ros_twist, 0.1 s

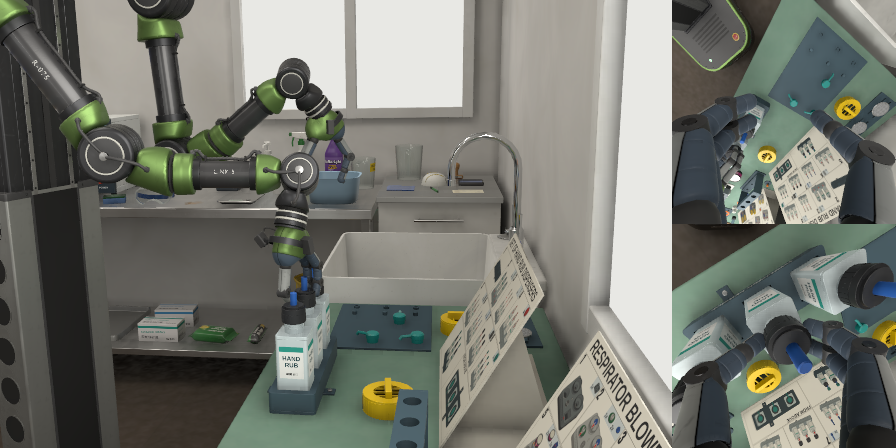R 540 65 174, 0 29 -96, 1 96 29, 36, tips 0 -26 145, 12 26 146, -12 28 146. L 429 349 360, 0 0 -100, 64 77 0, 54, tips 0 36 145, 12 -35 146, -12 -35 146. Base. Camera 1266 -1051 592, -49 85 -20, 87 50 -2

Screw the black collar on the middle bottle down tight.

right_twist: {linear: {x: -0.008, y: -0.003, z: -0.001}, angular: {x: -0.01, y: -0.01, z: -1.99}}
right_gripper: {position: 0.021}
right_thumb: {thumb_x: 0.000, thumb_y: 0.000, thumb_z: 0.000}
right_index: {index_x: 0.000, index_y: 0.000, index_z: 0.000}
right_middle: {middle_x: 0.000, middle_y: 0.000, middle_z: 0.000}
left_twist: {linear: {x: 0.000, y: 0.000, z: 0.000}, angular: {x: 0.00, y: 0.00, z: 0.00}}
left_gripper: {position: 0.055}
left_thumb: {thumb_x: 0.000, thumb_y: 0.000, thumb_z: 0.000}
left_index: {index_x: 0.000, index_y: 0.000, index_z: 0.000}
left_middle: {middle_x: 0.000, middle_y: 0.000, middle_z: 0.000}
cmd_vel: {linear: {x: 0.000, y: 0.000}, angular: {z: 0.00}}
